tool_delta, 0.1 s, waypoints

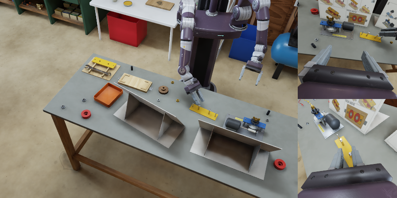R 335 1374 1164, 47 58 -66, -81 1 -58, 28. L 644 1296 1269, -37 57 -74, -90 0 44, 94. Base. Camera 1452, 1 76 65, 100 -1 0

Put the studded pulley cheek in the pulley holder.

R493501510500501499500 L500501500 B500500500
